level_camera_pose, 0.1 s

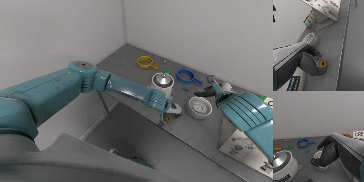R 276 366 273, -26 79 56, 90 0 43, 26, tips 15 19 124, 15 75 126, 7 44 74. L 176 552 238, -1 100 0, -97 -1 -26, 42, tips 15 -18 124, 24 -76 125, 6 -75 125. Base. Head 20 53. Camera 590, 0 80 60, 100 0 0
R569592318474579556590500543026t500500500i500500500m500500500 L544638309499600500403499474042t500500500i500500500m500500500 B500500500 E500500

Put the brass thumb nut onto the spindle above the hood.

R569592318474579556590500543025t501500500m500499500 L544642310500600500403499474042t500501500i501500500
